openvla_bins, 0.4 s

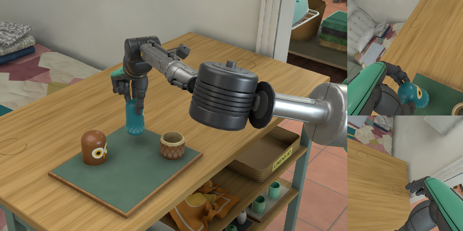R 303 -340 1354, -2 86 51, -44 -47 77, 96, tips 15 -12 123, 21 106 124, 4 106 125, -13 107 122, -28 104 102. L -95 -26 1261, -3 86 51, 36 48 -80, 38, tips 15 -22 124, 24 -75 125, 6 -75 125, -10 -42 56, -22 -42 51. Camera 753, 3 -86 -52

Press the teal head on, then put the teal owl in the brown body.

128 128 128 128 128 128 255 128 128 128 128 128 128 128 128 128 128 128 128 128 128 128 170 125 100 128 129 126 61 128 128 128 128 128 128 128 128 128 128 128 128 128 128 128
